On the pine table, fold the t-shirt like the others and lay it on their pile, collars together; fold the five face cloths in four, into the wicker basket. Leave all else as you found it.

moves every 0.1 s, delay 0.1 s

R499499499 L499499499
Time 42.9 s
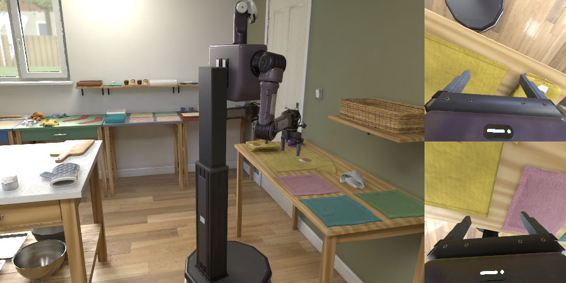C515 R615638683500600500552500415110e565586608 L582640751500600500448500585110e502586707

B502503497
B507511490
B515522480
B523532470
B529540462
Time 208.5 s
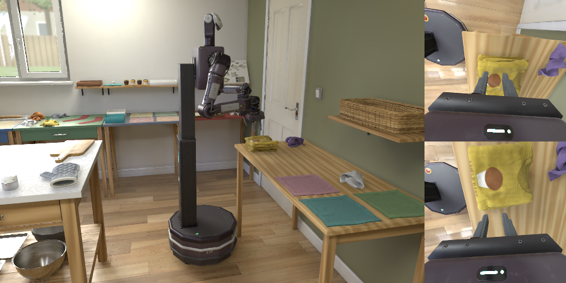C515 R582629780517597515596480519030e494583726 L572629826522597494595480523030e512566889

R516496501498499506500 L515495503500501507500e532481501
R518496502498499506500 L518496504500501507500e532479501
R514497502498499505500 L515497504500501505500e523484501
R507498501498500503500 L507498502499500503500e513491500
R501498500 L501498500
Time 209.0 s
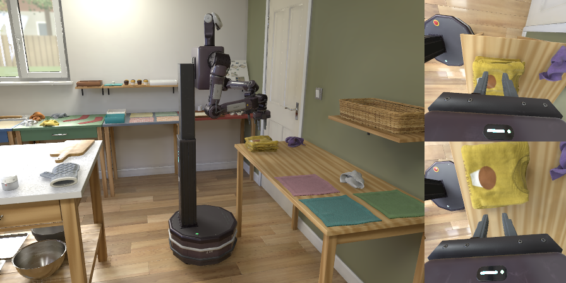C515 R590627781507599511597490521030e504585738 L579627828512599494597490522030e526558890

L498498500500500500500
L498499499
hold
hold
hold
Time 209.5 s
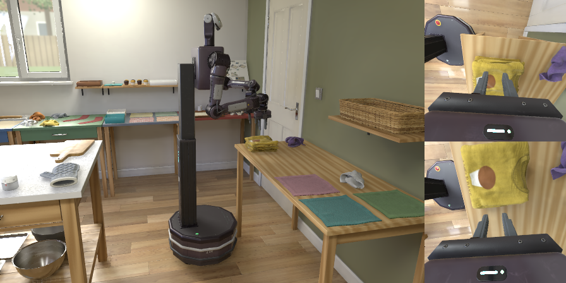C515 R590627781507599510597491520030e505586738 L579627828510599493597491523030e527557890

R501500499 L500499500
L500499499
hold
hold
hold
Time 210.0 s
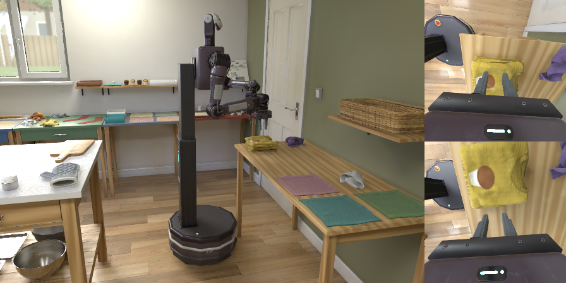C515 R591627781507599510597491520030e505586738 L580627828510599493597491522030e527557890

B501498500
B504491500
B509481500
B514471500
B518463500
B521455500
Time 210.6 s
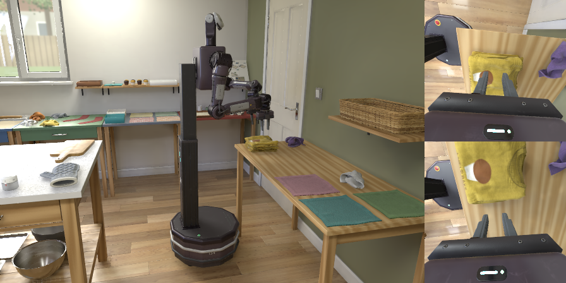C515 R595626775507599510597491521030e511586732 L585627823511599493597491523030e532557883

B524449501
B526444501
B527442500
B528441500
B528442500
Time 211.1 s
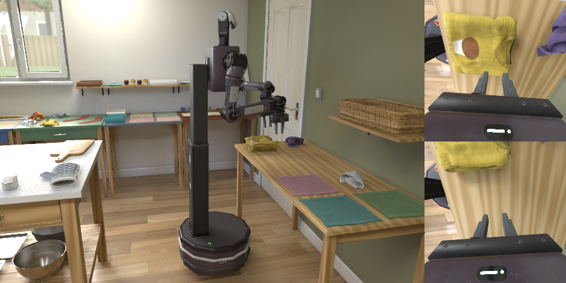C515 R615627750507599510597491521030e530586707 L604627797510599493597491523030e551557858

B527444500
B525447500
B522452501
B519459501
B515467500
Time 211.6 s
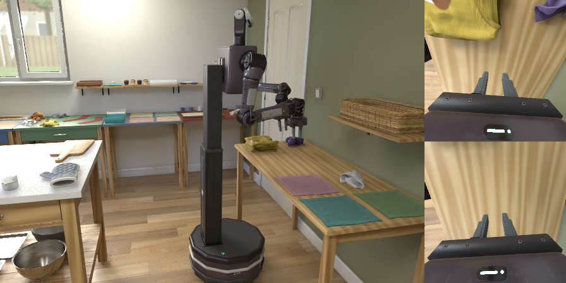C515 R636627723506599510597491521030e551586681 L626627771510599493597491523030e572557832

B511476500
B507486500
B503495500
R498499502
hold
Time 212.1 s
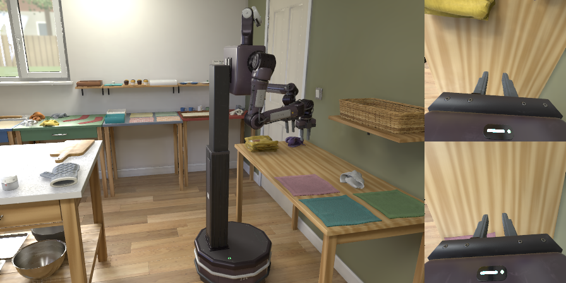C515 R644627713507599510597491521030e559586671 L633627761510599494597491523030e580557823

hold
hold
hold
hold
hold
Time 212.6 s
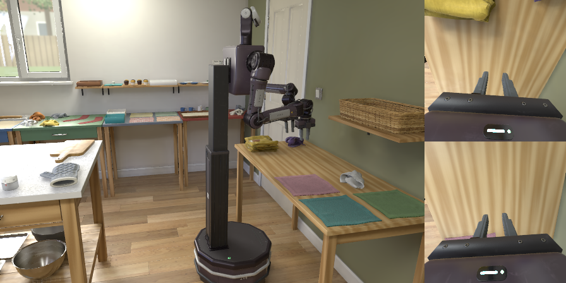C515 R644627714507599510597491521030e559586671 L633627761510599493597491523030e580557823

hold
L499499501500500500496
L500500503500497500500
L503502507500494499500e500494505
L505504513500490499500e500490509
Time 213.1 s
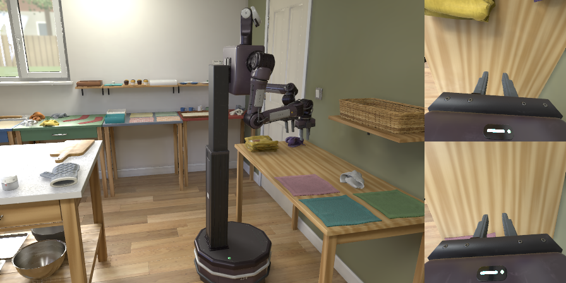C515 R644627714507599510597491521030e559586671 L633627762511599493597491524030e580557823

L507504518500486499500e500488511
L507505521500483499500e498489511
L508506522500482499500e496493509
L508507522500483499500
L507507522500483498500
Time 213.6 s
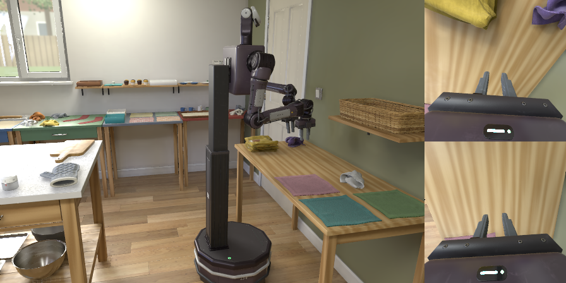C515 R644627714507599510597491521030e559586671 L637630772514599497586490549026e579551828

L507507521500482498500
L507507520500482499500
L506507520500483499500
L506507519500483498500
L506508519499482498500
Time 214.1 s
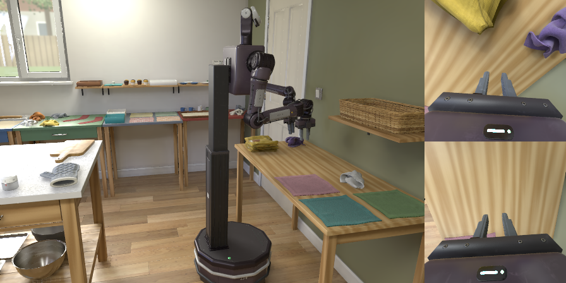C515 R644627714507599510597491521030e559586671 L642634784516599502565488575026e575552830

L505509519498482499500
L505508519498483499500
L506508517497483498500
L505509516497483498500
L505509517497483498500
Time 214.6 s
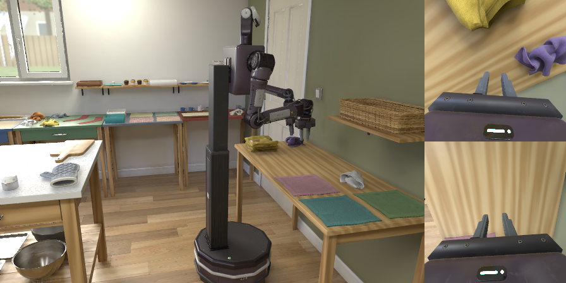C515 R644627714507599510597491521030e559586671 L645639795518598504536490593026e571553831

L505509517497483498500
L505510516497483498500
L504510516497483499500
L504510515497483499500
L504510514498484498500
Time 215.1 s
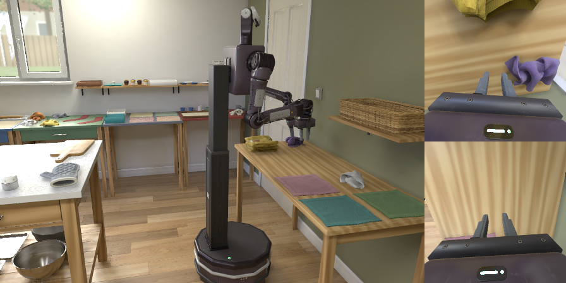C515 R644627714507599510597491521030e559586671 L649645804519598504504496600026e569555831

L503509512498485498500
L501507509498488499500
L501504505499493499500
L501501502500497499500
L499499500500499500500
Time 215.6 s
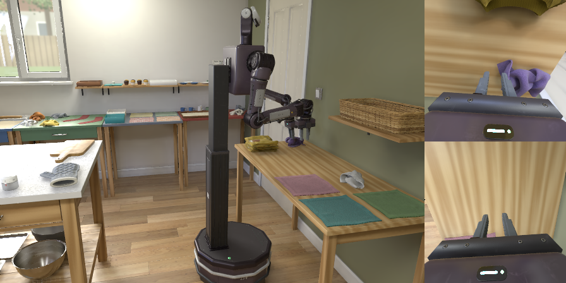C515 R644627714507599510597491521030e559586671 L650650811520598505480500598026e568557830

hold
L499499499
hold
L501502500500503500500
L502505502500507501500
L503509504500512502500
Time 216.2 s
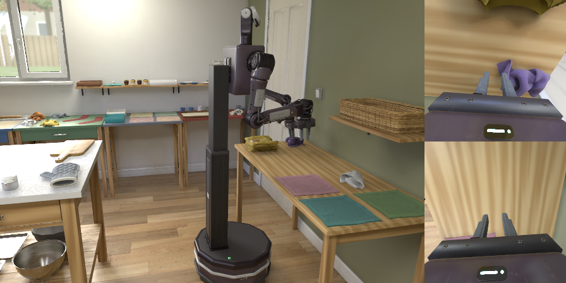C515 R644627714507599510597491521030e559586671 L651651811520598504480500598026e568557830

L504513504500516503500
L503516503500519503500
L503515504500518503500
L500516503500513502500
L499516502500507501500
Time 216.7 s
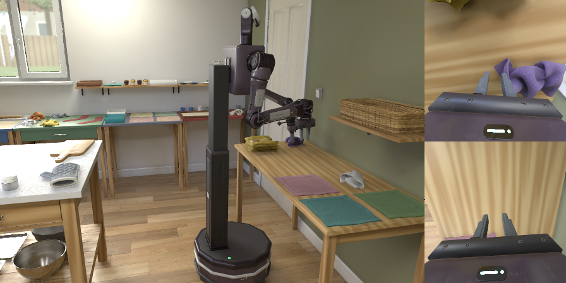C515 R644627714507599510597491521030e559586671 L653659814515599498510500600026e575557826

L498517501501503501500
L499516500
L499513501
L498508500
L498506500
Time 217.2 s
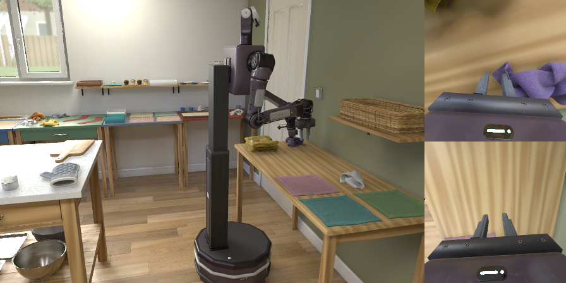C515 R644627714507599510597491521030e558586671 L653667815514599498517500599026e579559821

L498506500499500500500
hold
hold
L498506500499500501489
hold
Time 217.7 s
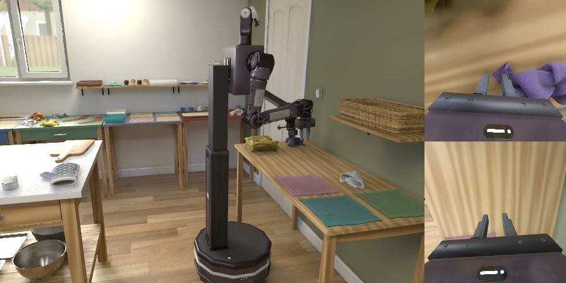C515 R643627714507599510597491521030e559586671 L653667815514599499517499599026e579559820

hold
hold
hold
L497505496
hold
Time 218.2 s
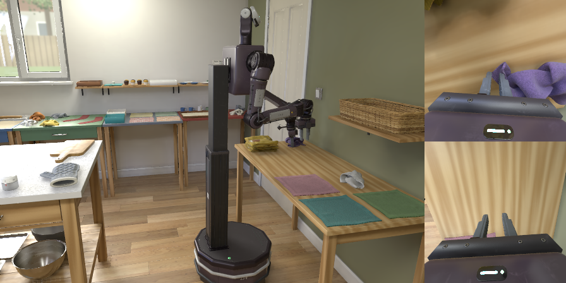C515 R644627714507599510597491521030e559586671 L653667816514599499517499599015e580559820

hold
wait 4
L497505496499500500492
L497505496499500500492
L497505496498500501492
hold
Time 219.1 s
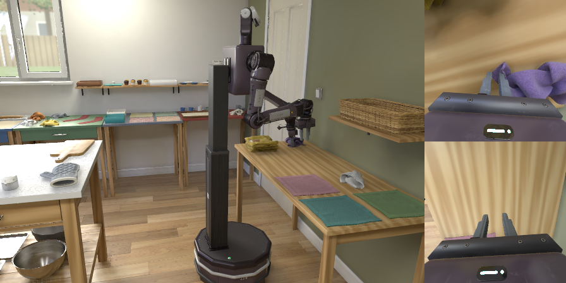C515 R644627714507599510597491521030e559586671 L653667816515599500516498599007e579559821

L496505495498500501495
hold
hold
hold
hold
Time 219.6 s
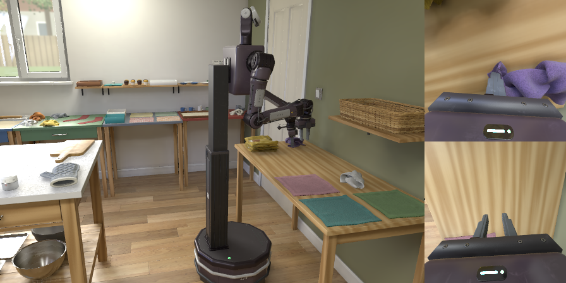C515 R644627714507599510597491521030e559586671 L653667816514599499516499599000e579559820

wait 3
L496500496
L496495495
L498490496
L499485496500500500500
L498483494
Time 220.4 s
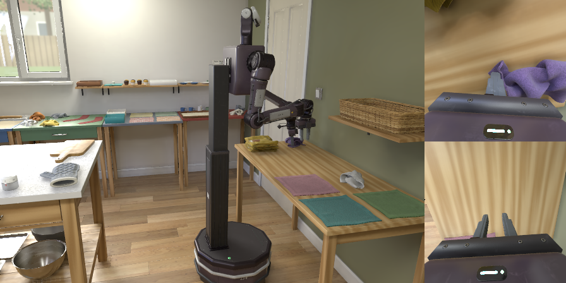C515 R644627714507599510597491521030e559586671 L653664815514599498516500599000e578559822

L498485490
L498489489
L499492488
L499495493
L499498497
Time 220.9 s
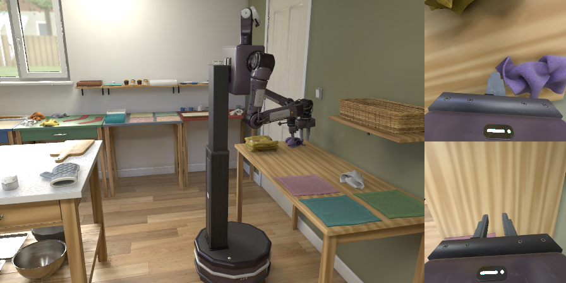C515 R644627714507599510597491521030e558586671 L653658810514599498517500599000e576557825

hold
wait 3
L498499498
hold
hold
hold
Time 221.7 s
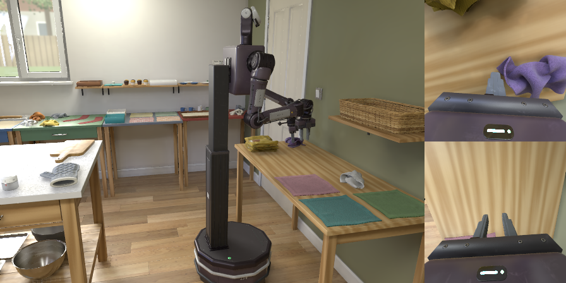C515 R644627714507599510597491521030e558586671 L652658810514599498517500599000e576557825

L498499497500500500527
L498499494501500500500
L497500491502500500500
L497501489503499501500
L497502489503499501500
L498503490503499501500
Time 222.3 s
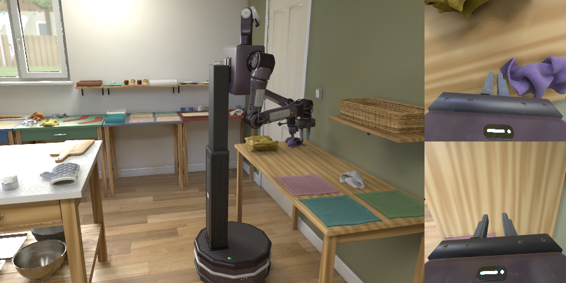C515 R644627714507599510597491521030e558586671 L651659807513599500516497599015e576558824

L498505494503499501500
L498505497503500501500
L499508499502500500500
L499510502
L499510503
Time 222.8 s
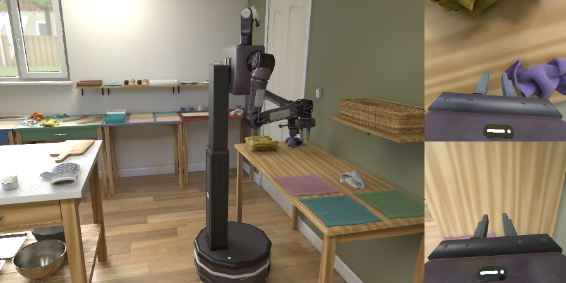C515 R644627714507599510597491521030e558586671 L651662804511599505515493599027e577560821

L500508503
L500505504
L500502506
L501500510
L501499512
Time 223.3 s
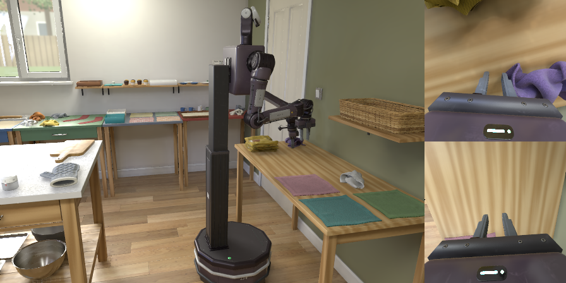C515 R644627714507599510597491521030e558586671 L651666807512599505515493599027e578561819

L501499512
L501500510
L500501506
L500502503
L499503501
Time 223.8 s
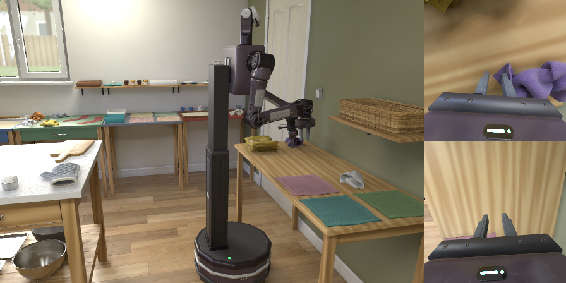C515 R644627714507599510597491521030e558586671 L652667813512599505515493599027e579560820

L499504500
hold
hold
hold
L498501499500500500488
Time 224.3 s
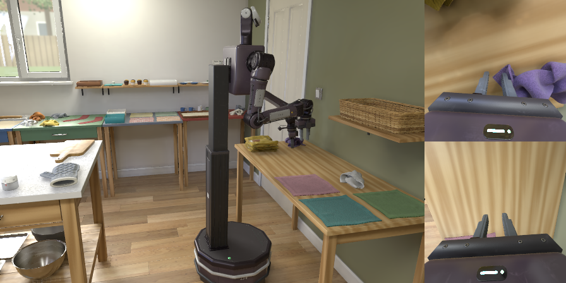C515 R644627714507599510597491521030e558586671 L652668813512599506515493599027e580560819

hold
hold
hold
hold
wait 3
L498501498499500501492
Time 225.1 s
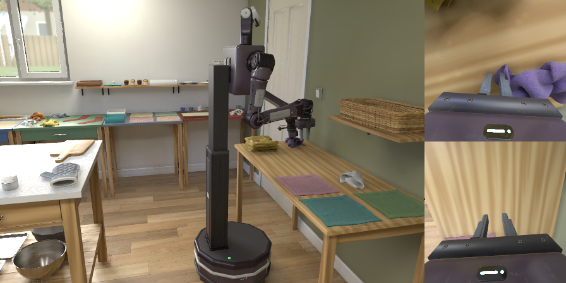C515 R644627714507599510597491521030e559586671 L652668814512599506515492599015e579560819

L498502498499500500492
L498502498500500500492
L498501498500500500494
L498502497
L498502497499500500495
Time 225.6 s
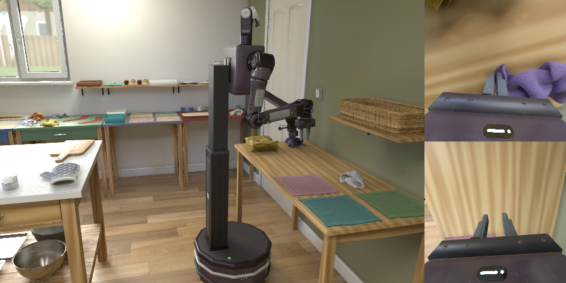C515 R644627714507599510597491521030e559586671 L652668814512599506514492599005e580560819

hold
hold
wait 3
Re504501494
Re506501490
Re507501490
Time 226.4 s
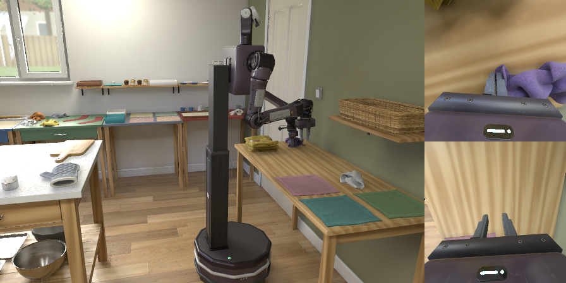C515 R644627714507599510597491521030e559586670 L653668814512599506514493599003e579560819

Re508501492
Re509501493
Re511500493
Re512500494
Re513500495
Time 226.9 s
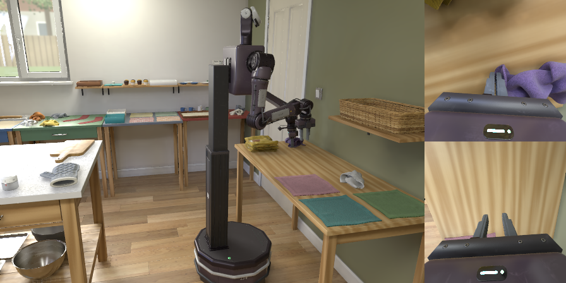C515 R644627714507599510597491521030e563586665 L653668814512599506514493599003e579560819

Re514500495
Re516500496
Re517500496
Re518499496
Re519498496
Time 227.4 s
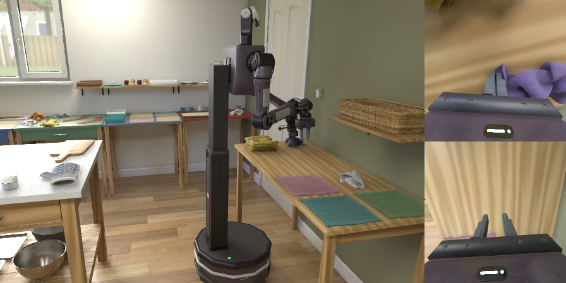C515 R644627714507599510597491521030e570586661 L653668814512599506514493599003e579560819

Re520498496
Re521497496
R499500499500500500520e517497497 L498500497499501501500
R499499498501500500500 L497495495499503500500
R497499499504500501500 L497486493498505500500
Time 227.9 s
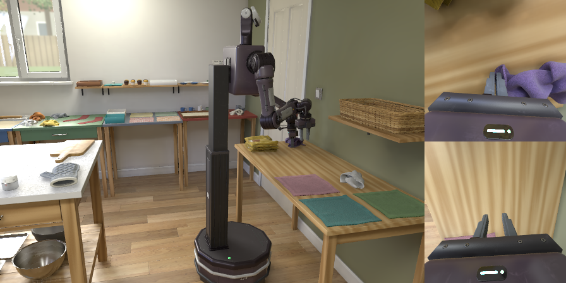C515 R644627714507599510597491521030e579585658 L653668814512599505515493599003e580560819

R494498499506500502500e482503513 L497476491497507499500e496490514
R493498499507500502500e478503517 L497469489496509498500
R494498499508500501500e477503521 L497466488497511498500
R496498498508501500500e478501524 L499465487499512498500
R497499498508501500500e482500525 L499465486503513496500
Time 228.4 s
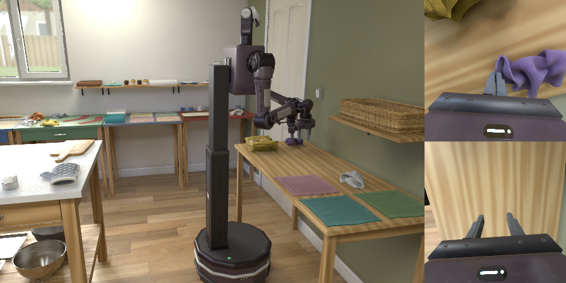C515 R642626714504598522598491520050e570586665 L651655809514599498529497596002e575555827

R497500499508501500500 L500465485506514494500
R498499499509501500500e488498527 L499465485507514494500
R497499499508501500500 L500465485507514494500
L500466485507514494500
L499472487506511495500
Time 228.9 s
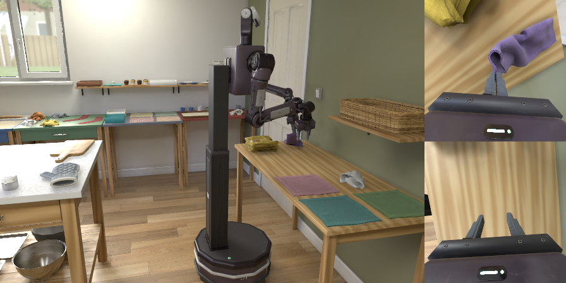C515 R640626714505593537598488516050e561585678 L652636801525597503551484584002e571549834

L500484492504506497500
hold
hold
hold
hold
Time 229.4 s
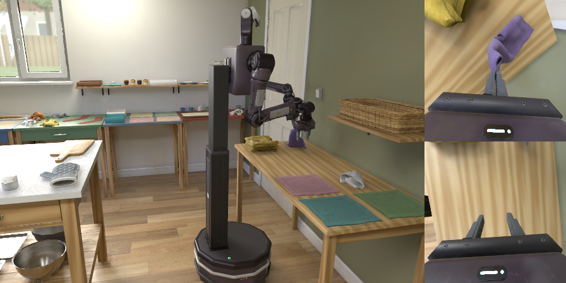C515 R640626714505593537598488516050e560585679 L652629798529595506559477577002e570547836

hold
R498499498
R497499497
R498499498
hold
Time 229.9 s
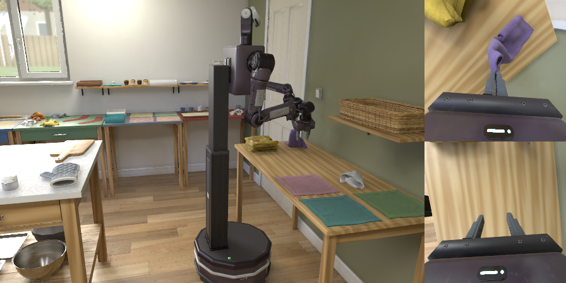C515 R640626713505593537598488516050e560585678 L652629798529595506559477578002e570547836

hold
hold
hold
L499493495501503499500
L499486491503505498500
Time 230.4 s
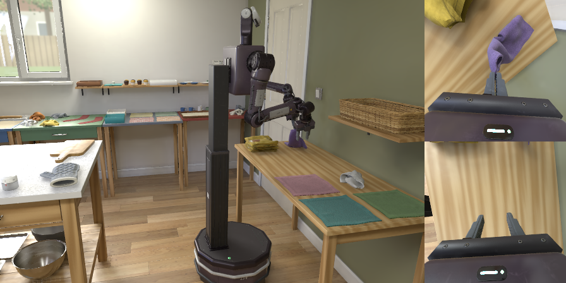C515 R640626713505593537598488516050e560585678 L652629798529595506559477578002e570547836

L499478486505508496500
L499471482506511495500
L498466480507513494500
L497464480508514493500
L497463480508514493500
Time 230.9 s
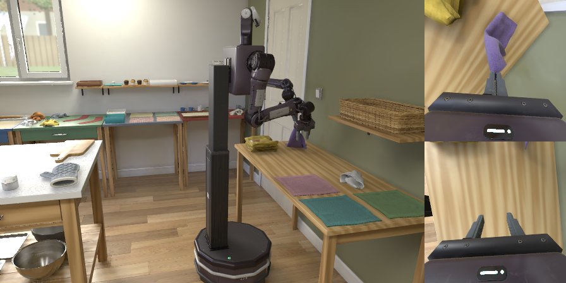C515 R640626713505593537598488516050e560585678 L651616791538592509569466564002e571545837

L497463480508513494500e513489499
L496463480508512495500e519483498
L495463481508511496500e523477497
L494463481508510496500e526469497
Re504500500 L494464481508510496500e529455495
